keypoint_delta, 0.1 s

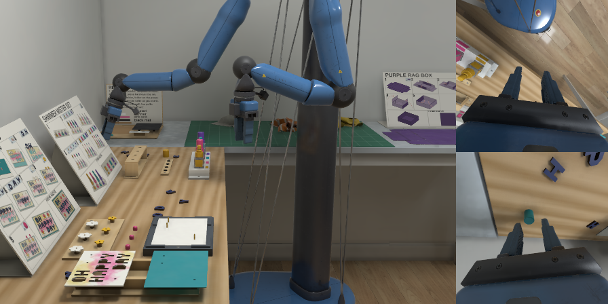R -492 470 2217, -31 94 -12, 36 0 -93, 38. L 52 377 1755, 0 100 0, 51 0 -86, 40. Base. Camera 536, 0 23 97, 100 -1 0

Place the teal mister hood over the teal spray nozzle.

R489512503499499500498499500 L500500500 B500500500
